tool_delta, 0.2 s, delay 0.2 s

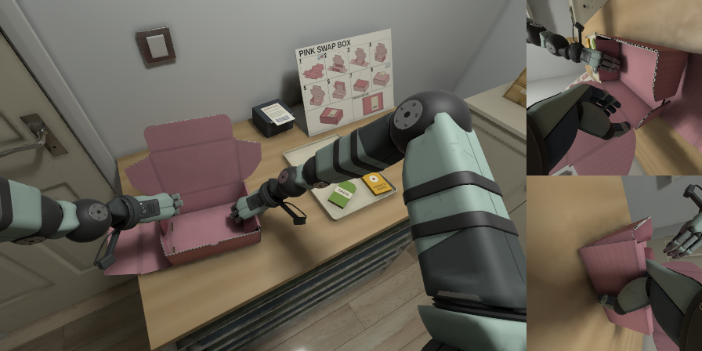R -42 616 389, -14 92 36, -93 0 -37, 25, tips 15 22 104, 17 59 105, 4 60 104, -10 56 101. L -238 516 343, -27 76 59, -95 -11 -29, 28, tips 12 -19 104, 18 -60 106, 4 -60 105, -10 -60 102. Base. Head -14 49. Camera 635, 0 75 66, 100 0 0

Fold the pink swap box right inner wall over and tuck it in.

R503502499503507505485t500519493i500488497m500494498r500498499 L502501502500495501504t500503500i500498500m500497500r500497500 E500500
